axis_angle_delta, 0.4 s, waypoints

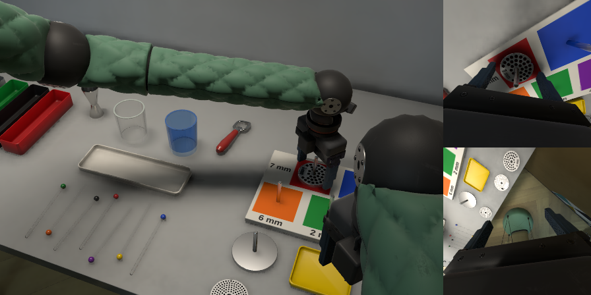R 628 -129 284, 0 0 -100, 0 -100 0, 110. L 867 243 38, 0 0 -100, 0 -100 0, 86. Camera 373 -296 765, 32 66 -68, 89 -45 -1

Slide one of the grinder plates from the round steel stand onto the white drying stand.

right position: 0.0 0.0 0.0; rotation: 0.01 -1.00 -0.08 0.1
left position: -0.4 0.0 6.6; gripper: 10.7
